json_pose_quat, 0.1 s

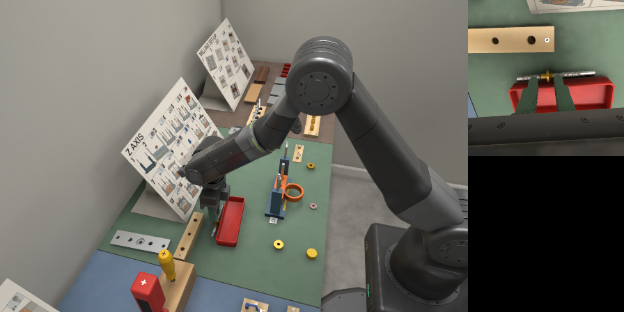R 607 -56 54, 0 9 -100, 5 -99 -9, 22. Base. Camera 382 483 811, 21 -71 -67, -96 -27 -2
{"arm": {"position": [0.607, -0.056, 0.054], "rotation": [0.046, -0.999, -0.025, 0.000], "gripper": 0.022}, "base": [0.000, 0.000, 0.000]}

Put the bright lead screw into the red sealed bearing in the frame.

{"arm": {"position": [0.606, -0.056, 0.036]}}
